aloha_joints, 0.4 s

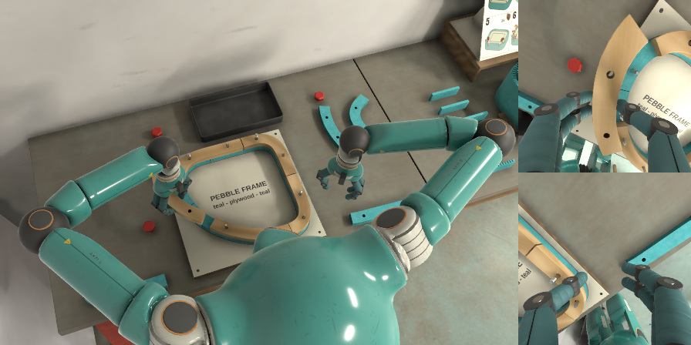R joints 60 92 -56 141 -95 79 18, 295 -293 109, 1 -1 -100, -68 -74 0, 48, tips 0 -33 145, 12 32 147, -12 32 146. L joints 93 56 -80 109 -89 81 8, 429 127 119, -1 0 -100, 42 -91 0, 29, tips 0 24 145, 12 -23 146, -12 -23 146. Torso joints 472. Base. Camera -213 230 1325, 45 -24 -86, -42 -91 4
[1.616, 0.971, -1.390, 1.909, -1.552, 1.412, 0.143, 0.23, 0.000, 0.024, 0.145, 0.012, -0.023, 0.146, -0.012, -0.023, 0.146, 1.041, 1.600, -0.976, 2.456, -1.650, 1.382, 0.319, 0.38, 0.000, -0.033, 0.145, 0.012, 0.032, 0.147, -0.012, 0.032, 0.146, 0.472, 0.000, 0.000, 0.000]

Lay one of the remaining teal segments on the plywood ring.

[1.631, 0.837, -1.393, 1.782, -1.568, 1.418, -0.044, 0.12, 0.000, 0.012, 0.141, 0.012, -0.013, 0.143, -0.012, -0.014, 0.143, 0.850, 1.995, -1.011, 2.486, -1.592, 1.067, 0.553, 0.38, 0.000, -0.033, 0.145, 0.012, 0.033, 0.147, -0.012, 0.032, 0.146, 0.472, 0.000, 0.000, 0.000]
